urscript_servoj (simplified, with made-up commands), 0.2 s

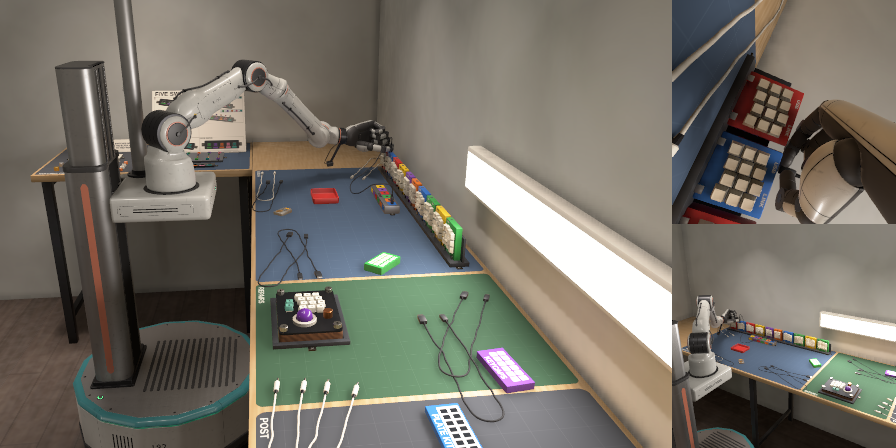R joints -39 61 72 66 -55 -98, 855 393 114, 82 -53 -22, 56 82 11, 0, tips 17 55 155, 27 79 157, 9 64 89, -14 62 79, -32 60 72. Torso joints 498. Base. Camera 351 -1863 659, 12 93 -35, 99 -12 1
servoj([-0.6812, 1.0561, 1.2494, 1.1439, -0.9677, -1.7031])
rq_move(255)
set_thumb([0.017, 0.055, 0.155])
set_index([0.027, 0.079, 0.157])
set_middle([0.009, 0.064, 0.089])
set_ring([-0.014, 0.062, 0.079])
set_little([-0.032, 0.060, 0.072])
set_torso([0.498])
set_base([0.000, 0.000, 0.0000])

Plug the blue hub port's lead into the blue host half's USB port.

servoj([-0.6811, 1.0507, 1.2609, 1.1413, -0.9682, -1.7006])
set_thumb([0.027, 0.075, 0.143])
set_index([0.030, 0.061, 0.145])
set_little([-0.031, 0.060, 0.072])
set_base([0.000, 0.000, -0.0001])
